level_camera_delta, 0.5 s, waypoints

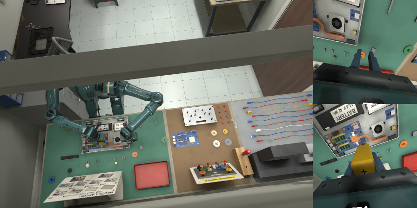R -434 1343 308, 0 100 -2, 100 0 0, 42. L -226 1396 322, 1 100 0, 99 -1 12, 22. Base. Camera 1529, -3 92 40, 100 3 0

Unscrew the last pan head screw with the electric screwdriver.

R500506500500500500490 L499501499500500501500 B500500500
